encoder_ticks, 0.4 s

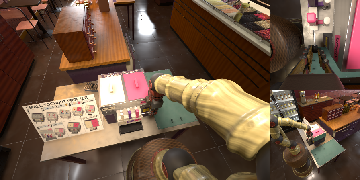R joints -2 -27 33 127 0 48 -89, 325 9 228, 0 -1 -100, 100 2 0, 18. Torso joints 128. Base. Camera 43 175 884, 57 -12 -81, -21 -98 0
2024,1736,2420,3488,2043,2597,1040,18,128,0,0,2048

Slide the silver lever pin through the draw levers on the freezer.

2002,1737,2419,3486,2048,2596,1062,0,128,0,0,2048
